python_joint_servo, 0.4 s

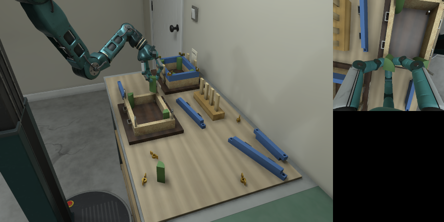R joints -39 19 95 -49 -90 -135, 478 164 173, 11 -28 -95, -92 33 -21, 18, tips 0 -17 151, 16 9 151, -14 8 150. Torso joints 836. Base. Camera 216 -878 709, 25 79 -56, 95 -31 -2
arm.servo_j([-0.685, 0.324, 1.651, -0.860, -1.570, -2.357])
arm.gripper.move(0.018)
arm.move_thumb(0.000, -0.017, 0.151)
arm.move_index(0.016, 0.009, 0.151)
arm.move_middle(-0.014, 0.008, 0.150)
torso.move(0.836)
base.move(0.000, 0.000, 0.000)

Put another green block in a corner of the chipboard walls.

arm.servo_j([-0.691, 0.310, 1.595, -0.864, -1.515, -2.306])
arm.gripper.move(0.003)
arm.move_thumb(0.002, 0.001, 0.141)
arm.move_index(-0.007, -0.014, 0.131)
arm.move_middle(-0.001, 0.010, 0.146)
